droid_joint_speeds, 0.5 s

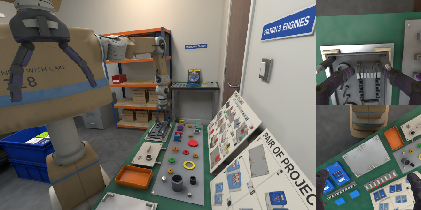R joints 134 -10 -91 85 -84 44 97, 284 10 1228, 0 0 -100, 0 100 0, 126, tips 0 -74 146, 0 74 147. L joints 52 103 -136 104 -6 -6 -66, 1 577 822, 1 0 -100, 84 54 1, 45, tips 0 31 146, 0 -30 147. Torso joints 603. Base. Camera 674 -28 1287, -72 60 -34, 66 75 -7

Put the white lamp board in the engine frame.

[0.00, 0.00, 0.00, 0.00, 0.00, 0.00, 0.00, 0.00, 0.000, 0.000, 0.000, 0.000, 0.000, 0.000, -0.23, 0.15, 0.33, 0.12, -0.11, 0.02, -0.02, 0.63, 0.000, 0.000, 0.000, 0.000, 0.000, 0.000, 0.000, 0.000, 0.000, 0.000]
